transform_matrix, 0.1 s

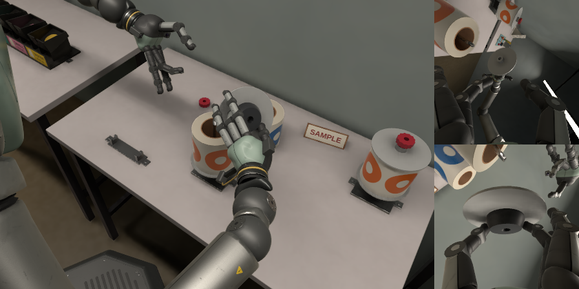R 536 -101 1118, 46 88 -4, -68 38 63, 56, tips 0 -39 145, 23 77 145, 0 35 146, -23 84 143. L 474 117 1170, 44 -87 -24, 50 1 87, 48, tips 0 34 145, 23 -102 129, 0 -32 146, -23 -101 131. Base. Camera 216 -582 1682, 30 59 -75, 90 -45 0
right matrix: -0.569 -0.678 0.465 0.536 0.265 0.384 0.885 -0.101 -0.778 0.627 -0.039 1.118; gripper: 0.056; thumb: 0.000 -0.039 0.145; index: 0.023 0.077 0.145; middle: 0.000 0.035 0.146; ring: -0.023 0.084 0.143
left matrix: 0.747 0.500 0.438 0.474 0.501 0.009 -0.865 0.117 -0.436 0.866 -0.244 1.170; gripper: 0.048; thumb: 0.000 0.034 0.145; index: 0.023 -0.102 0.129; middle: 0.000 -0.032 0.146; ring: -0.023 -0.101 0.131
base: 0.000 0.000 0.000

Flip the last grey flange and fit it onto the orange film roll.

right matrix: -0.563 -0.699 0.441 0.526 0.371 0.262 0.891 -0.065 -0.738 0.665 0.112 1.127; gripper: 0.042; thumb: 0.000 -0.022 0.142; middle: 0.000 0.011 0.140; ring: -0.023 0.089 0.139
left matrix: 0.748 0.500 0.438 0.474 0.501 0.009 -0.865 0.117 -0.436 0.866 -0.244 1.170; ring: -0.023 -0.103 0.128
